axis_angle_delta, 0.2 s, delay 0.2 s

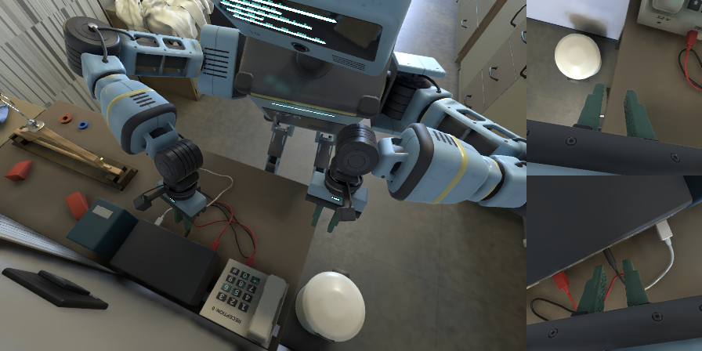R 533 -216 80, 31 -11 -95, -33 -94 1, 22. L 455 119 133, 33 -3 -94, -9 -100 0, 27. Base. Camera 675 51 669, -49 -16 -86, -30 95 -1

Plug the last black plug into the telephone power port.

right position: -1.9 -1.5 0.5; rotation: 0.00 0.00 -1.00 16.9
left position: 0.0 0.0 0.0
base: 0.0 0.0 0.0
